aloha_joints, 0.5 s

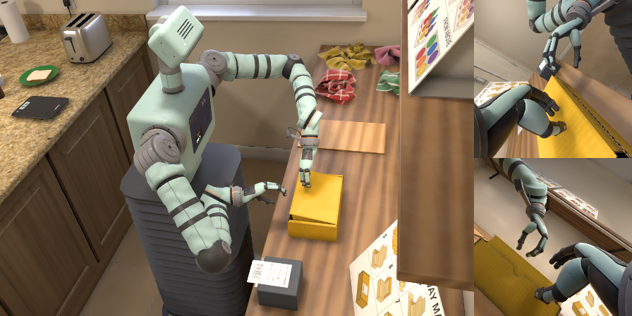R joints 45 43 -103 135 -18 -118 144, 327 -69 110, 73 26 -63, 63 8 77, 49, tips 13 9 104, 18 70 106, 3 70 105. L joints 67 48 -73 109 95 -51 -7, 410 17 111, 10 -5 -99, -2 100 -5, 20, tips 13 -23 105, 18 -56 105, 3 -56 105. Torso joints 314. Base. Camera 590 -1094 1162, -27 72 -64, 96 26 -11
[1.174, 0.833, -1.266, 1.901, 1.667, -0.889, -0.116, 0.25, 0.013, -0.023, 0.105, 0.018, -0.056, 0.105, 0.003, -0.056, 0.105, 0.780, 0.747, -1.801, 2.351, -0.313, -2.068, 2.518, 0.60, 0.013, 0.009, 0.104, 0.018, 0.070, 0.106, 0.003, 0.070, 0.105, 0.314, 0.000, 0.000, 0.000]

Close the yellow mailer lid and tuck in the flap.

[1.146, 0.793, -1.315, 1.897, 1.564, -0.897, -0.049, 0.26, 0.013, -0.023, 0.104, 0.018, -0.056, 0.105, 0.004, -0.056, 0.106, 0.930, 1.153, -1.988, 2.439, -0.529, -1.910, 2.649, 0.61, 0.013, 0.008, 0.104, 0.018, 0.070, 0.106, 0.004, 0.070, 0.105, 0.313, 0.000, 0.000, 0.000]
